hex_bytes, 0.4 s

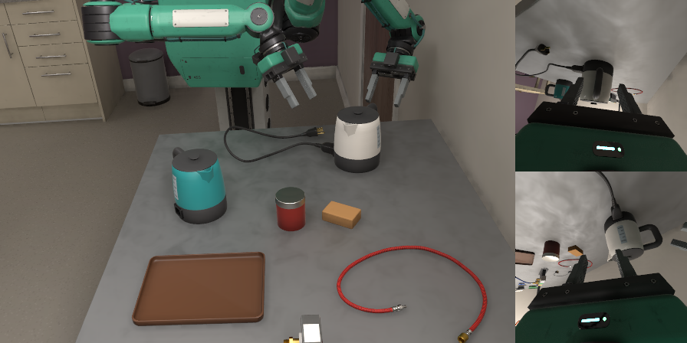R 69 491 1145, 43 80 -42, 71 -1 71, 54. L 283 553 1243, -40 67 -62, 84 -1 -54, 66. Camera 663, -4 51 86, 100 8 0

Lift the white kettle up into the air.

83F7857BC7B080A7998247237B398A81397281B825
